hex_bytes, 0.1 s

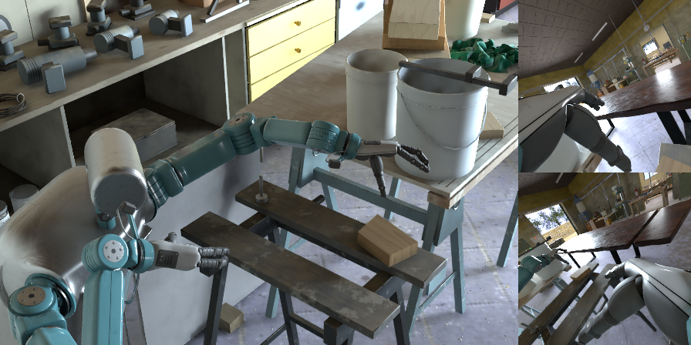R -158 890 1169, 28 43 86, 92 15 -37, 96, tips 15 -12 123, 21 106 124, 4 106 125. L 315 928 1451, 55 80 -25, -83 55 -7, 96, tips 15 12 123, 21 -106 124, 4 -106 125. Camera 1899, -2 52 85, 100 4 0

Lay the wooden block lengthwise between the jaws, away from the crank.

8008008008008008000008008008008008008008008008008218968727277F668A000800800800800800800800800800
